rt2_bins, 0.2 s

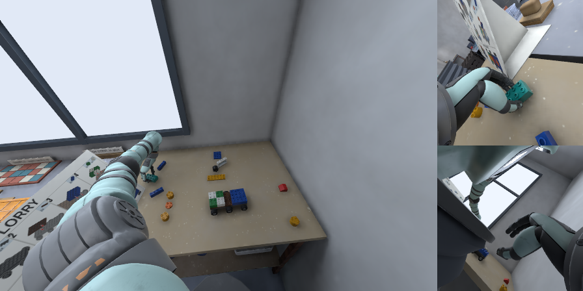R 198 -101 157, 29 82 -50, 17 47 87, 35, tips 13 16 104, 18 63 106, 4 64 105. L 232 679 27, 0 0 -100, 92 39 0, 27, tips 13 -19 104, 20 -58 106, 5 -59 105. Base. Head 40 35. Camera 103 58 623, 58 53 -63, 64 -77 -5

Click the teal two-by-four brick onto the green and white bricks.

0 128 128 128 128 128 128 145 128 128 128 128 128 128 128 128 128 132 117 141 129 127 144 217 128 128 128 128 128 128 128 128 128 128 128 128 128 128
